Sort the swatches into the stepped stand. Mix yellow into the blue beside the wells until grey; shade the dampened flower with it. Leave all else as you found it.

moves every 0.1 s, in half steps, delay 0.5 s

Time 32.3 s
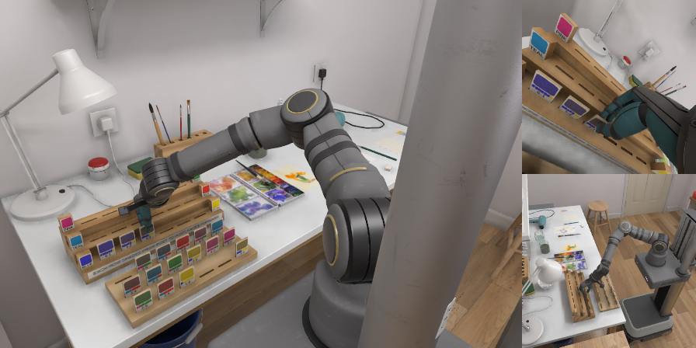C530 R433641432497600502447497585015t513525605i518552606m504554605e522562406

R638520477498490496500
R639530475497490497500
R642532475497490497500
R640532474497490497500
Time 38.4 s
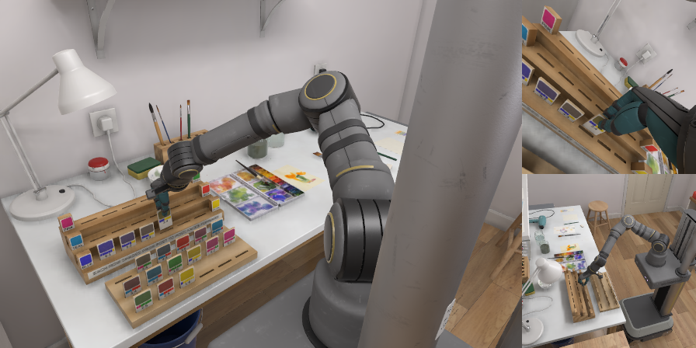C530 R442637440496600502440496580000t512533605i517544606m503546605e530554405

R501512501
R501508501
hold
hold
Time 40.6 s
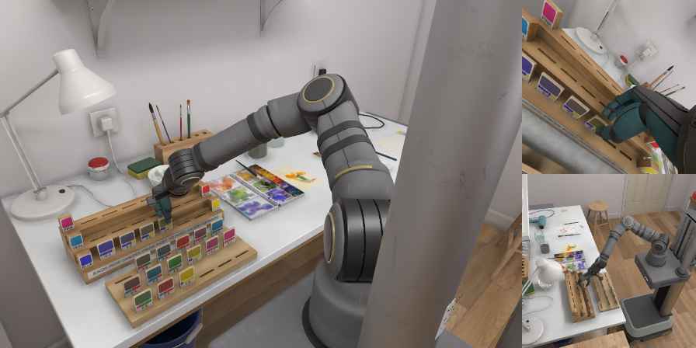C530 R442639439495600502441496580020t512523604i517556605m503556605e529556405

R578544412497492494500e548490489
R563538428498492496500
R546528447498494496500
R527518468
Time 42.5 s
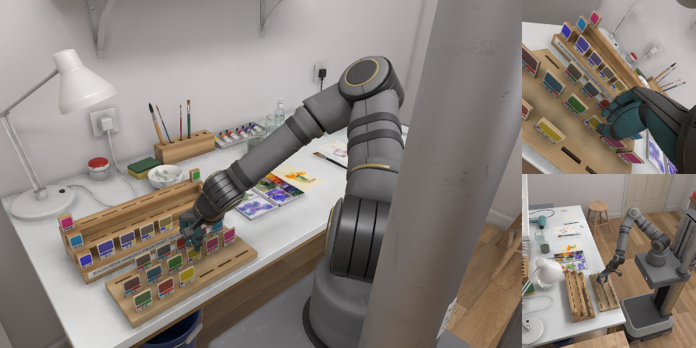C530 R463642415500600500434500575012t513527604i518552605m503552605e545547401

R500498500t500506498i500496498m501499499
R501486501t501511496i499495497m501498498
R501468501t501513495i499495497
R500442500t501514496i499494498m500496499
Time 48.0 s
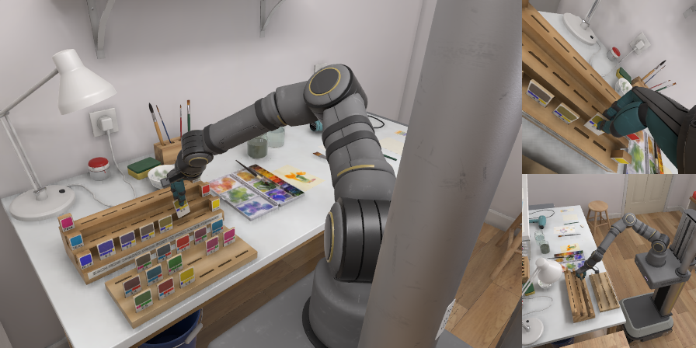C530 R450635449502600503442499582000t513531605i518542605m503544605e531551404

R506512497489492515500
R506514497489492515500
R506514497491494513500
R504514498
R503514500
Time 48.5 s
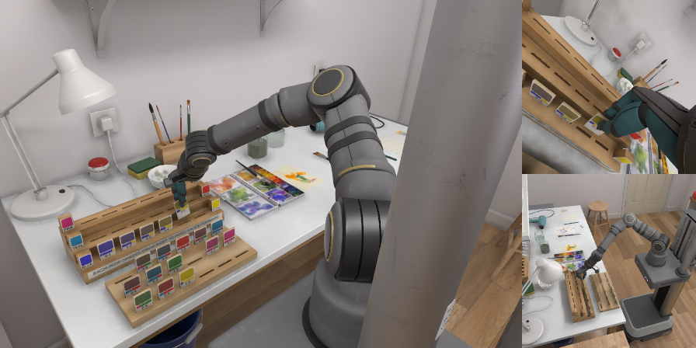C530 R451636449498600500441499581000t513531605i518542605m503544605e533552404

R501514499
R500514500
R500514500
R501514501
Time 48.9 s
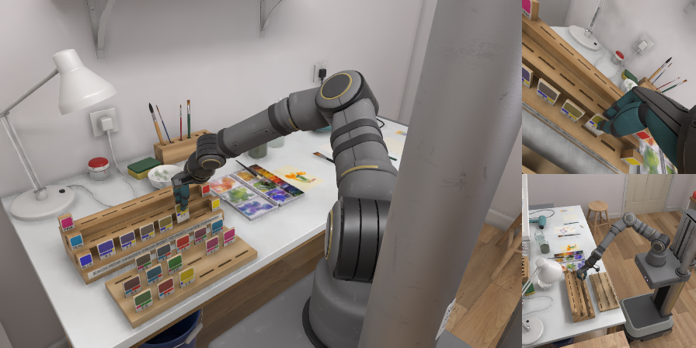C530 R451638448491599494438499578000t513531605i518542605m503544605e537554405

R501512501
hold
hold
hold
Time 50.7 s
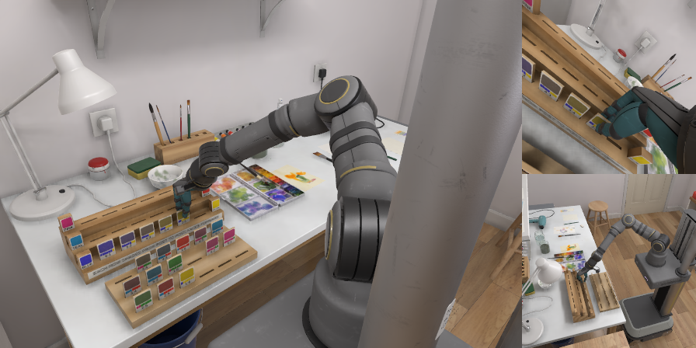C530 R451642448490599494438499578011t513525605i518549607m503550605e537556406

R526518377504496493500e512468478
R526524374504498493500e509480487
R526524374504498493500e502486491
R527526376504498493500e498494496
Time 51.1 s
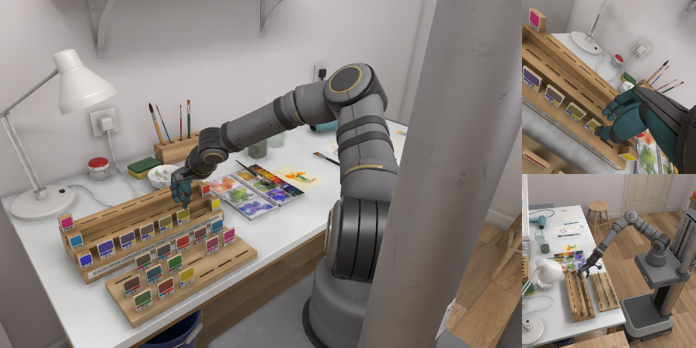C530 R452632443491599494437499578020t513523604i518556605m503555605e540549402

R526524383504496493500
R524522394504496493500
R516516417
R512512443
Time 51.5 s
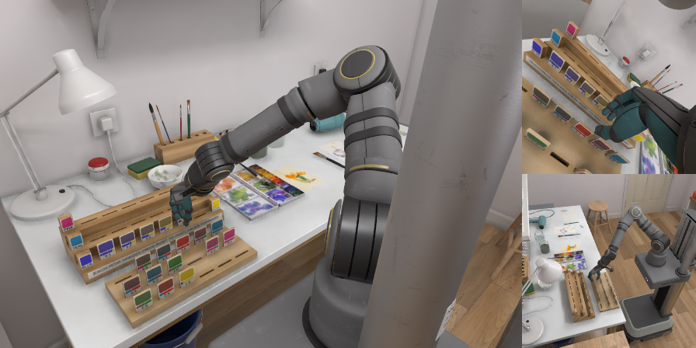C530 R457633424495600496436499577020t513523604i518556605m504555605e542542398

R506506470
R504502487
hold
hold
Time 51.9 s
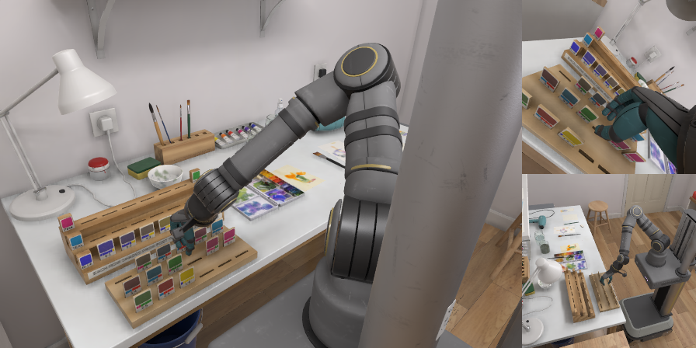C530 R461637405499600499435500576020t513523604i518556605m504555605e541541398

hold
hold
hold
R497518503t500505500i500495500m500496500
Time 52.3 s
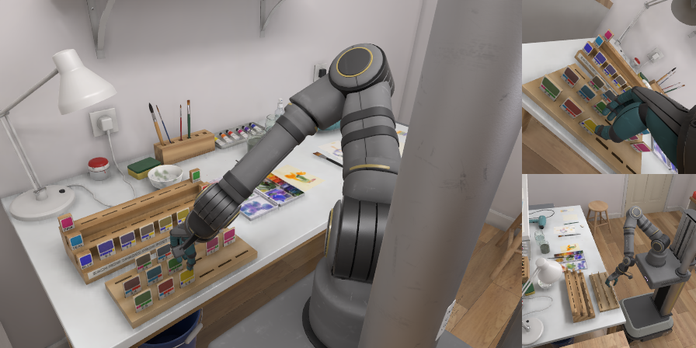C530 R462638397500600500434500575020t513523604i518556605m504555605e540542398

R497534503501500499500
R497542503t500505500i500495500m500496500
R499536501t500505500i500494500m500495500
R499522501i500495500
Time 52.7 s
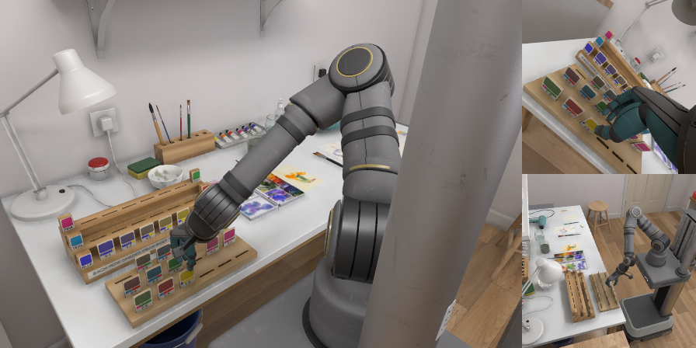C530 R463638397500600500434500575020t513523604i518556605m504555605e540542398

Rt499504500i500494500m500495500
R500504500t499505500i500494500m500495500
Rt500505500m500495500
Rt500502499i500497499m500500499
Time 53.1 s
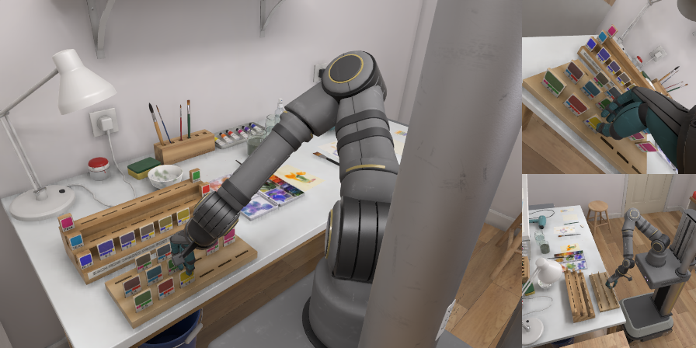C530 R462643397500600500434500575010t513528605i518551606m504551605e538545400

R500498500t501506497i499495498m500500499
R501484501t501511496i499493497m500498499
R500462503t501512496i499492497m500497499
R500432506
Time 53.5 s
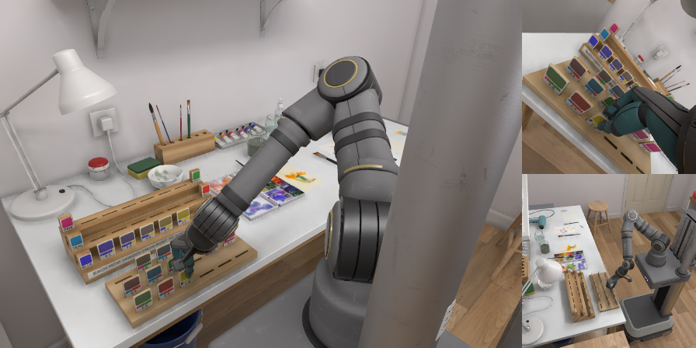C530 R462645397501600500434500575001t513531605i518545606m504546606e536547402

R499412516
R496412545m500497498
R496426581
R495448612
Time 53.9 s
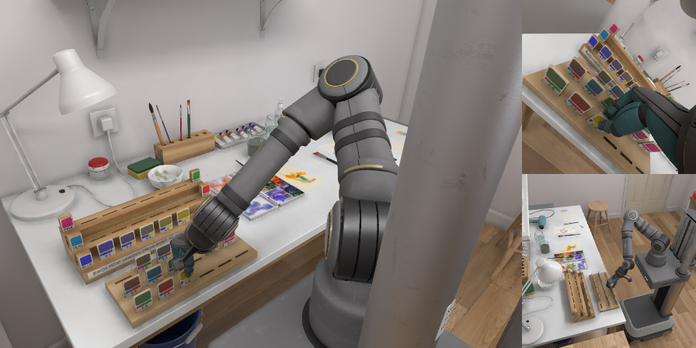C530 R462644397500600500434500575000t513532604i517544606m504546605e537547402

R494466630e521504500
R492478639
R494484643
R495484642
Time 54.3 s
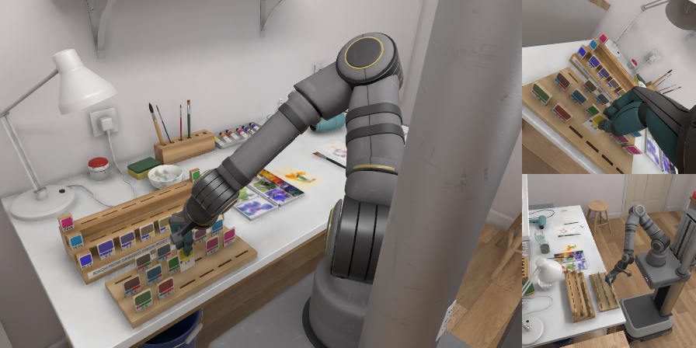C530 R462631401501600500434500575000t512533604i517544606m503546605e541537395

R495484642e497546536
R493488640e496556540
R495498636
R496532608
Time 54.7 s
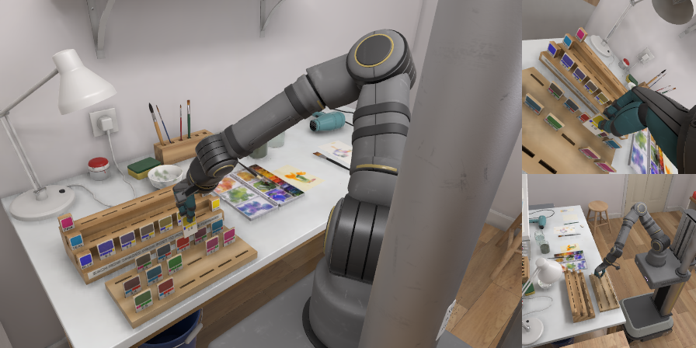C530 R461625422501600500434501575000t512533604i517544606m503546605e545536393

R498564574
R499572537
R499560516
R499536504
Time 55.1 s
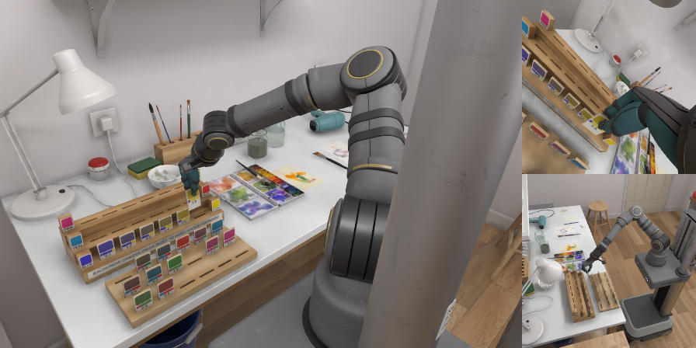C530 R459623445501600500434501575000t512533604i517544606m503546605e544543398

hold
hold
hold
hold
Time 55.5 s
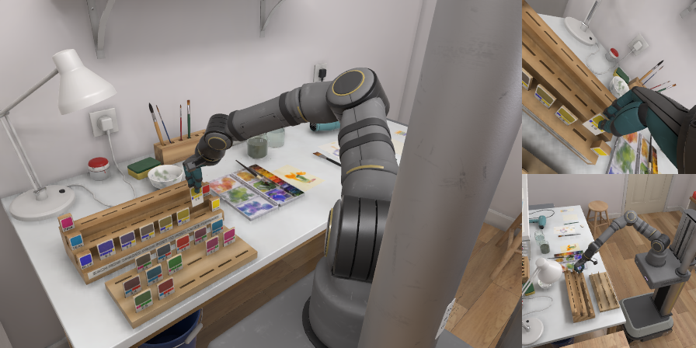C530 R459632457501600499434501575000t512533604i517544606m503546605e541552404

hold
hold
hold
hold
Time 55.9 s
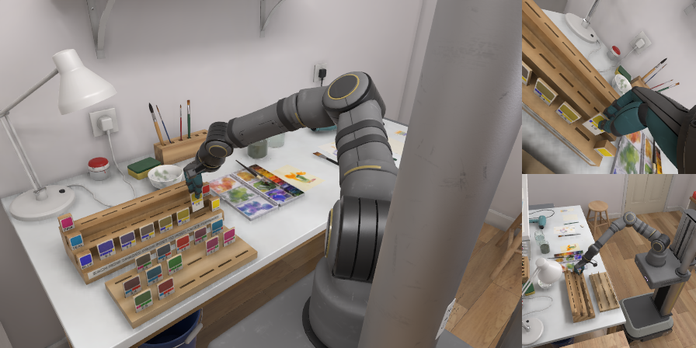C530 R459635458501600500434500575000t512533604i517544606m503546605e540554405

R501500499
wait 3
R500500500
R501502499501502501500
R504506496502504504500
R507508493502504504500
R510510493502504504500e510498498
R510510493503506506500e510498498
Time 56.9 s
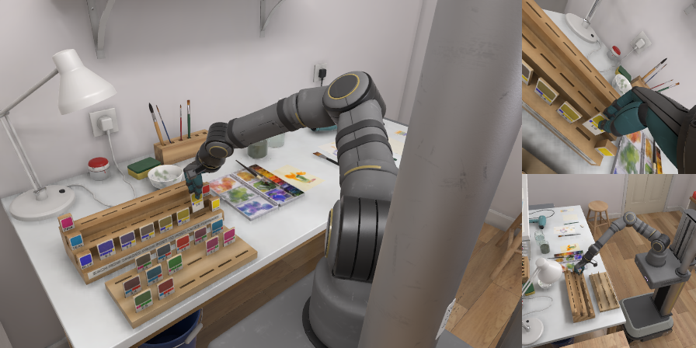C530 R459635457501600500434500575000t512533604i517544606m503546605e540554405

R508512494e508502500
R504512496
R501514499
R501514499
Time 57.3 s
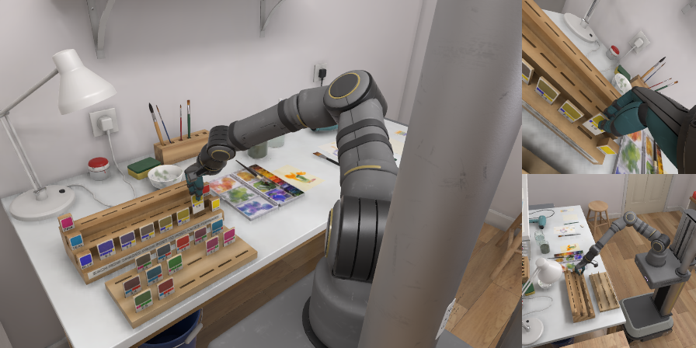C530 R460636456499600501436499577000t512533604i517544606m503546605e540554405

R500516500
R500514500
R500514500
R500512500
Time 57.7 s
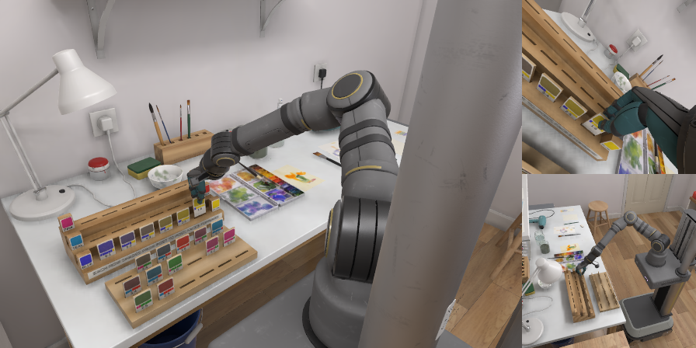C530 R461638456497600502438496578000t512533604i517544606m503546605e542554404

hold
hold
R500500500
Ri500491496m500497499
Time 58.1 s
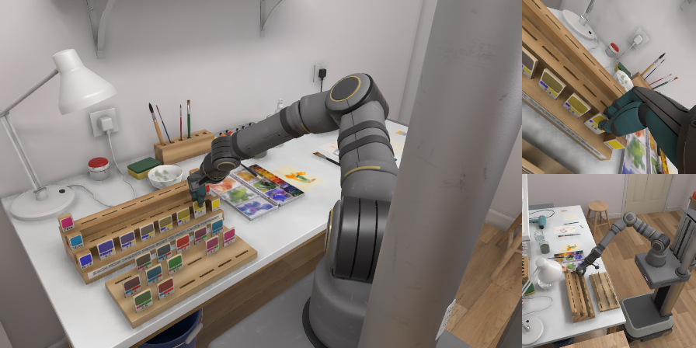C530 R461641456497600502438496578000t512533604i517544606m503546605e541555405

hold
Rt501508498i499494498m500498500
R500500500t500502500i499499500m500499500
Rt500499500i499501500m500501500
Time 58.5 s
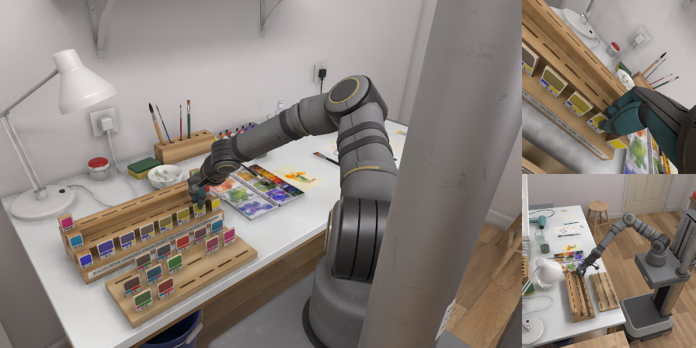C530 R461642456497600502438496578000t512533604i517544606m503546605e541556405

R500502500i500501500
Rt500498499i500502499m500502499
Rt500498500i500503500m500503500
R500498500t500494500i500508500m500507500
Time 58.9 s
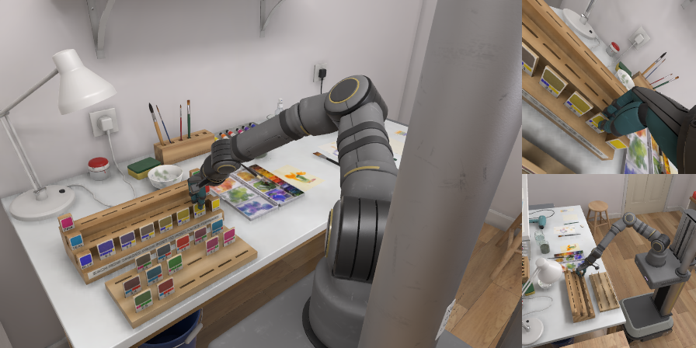C530 R461642456497600502438496578000t512532605i518544606m503546605e541556405

R500494500t501493500i500510500m500508500
R500482500i500507500
R500452500
R507430493i500501500
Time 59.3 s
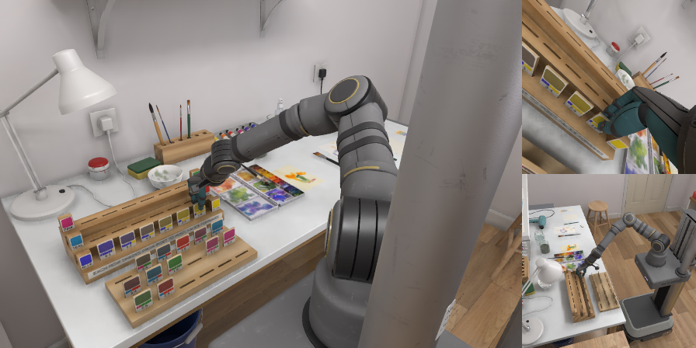C530 R461642456497600502438496578004t512530604i518546606m503547605e541556405

R527438471499498499500
R549466447498496496500e544450467
R562506432497494494500e550466472
R562532429497494494500
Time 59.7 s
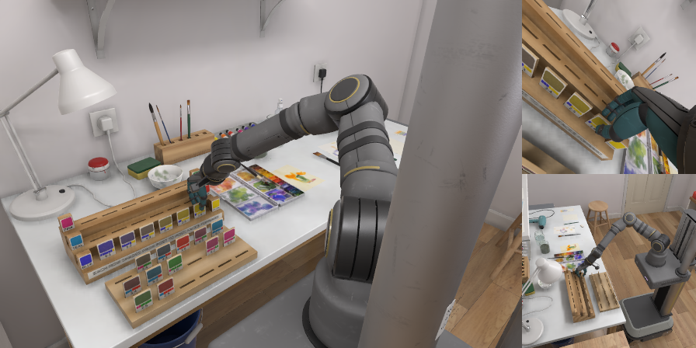C530 R461641455497600502438496578019t513524604i518556606m503555605e541555405

R551540441
R535532459497496497500
R520518478
R509508490
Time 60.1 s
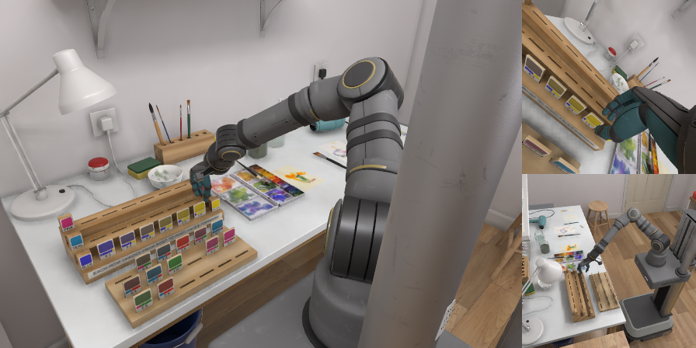C530 R466632450498600502437497577020t513523604i518556606m503556605e545547401

hold
hold
hold
hold
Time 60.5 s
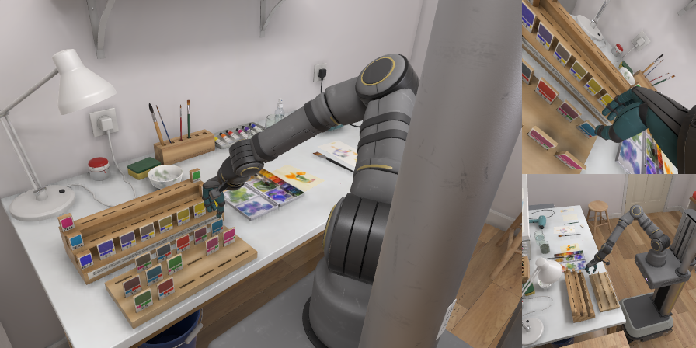C530 R474638441500600501435499576020t513523604i518556606m503556605e552545398

hold
R499518501t500503500i500495499m500497500
R497534503t500505500i500494499m500496500
R497542503499500499500i500494500m500496500
R499536501t500504500i500496500m500496500
R499522501t500504500i500496500m500496500
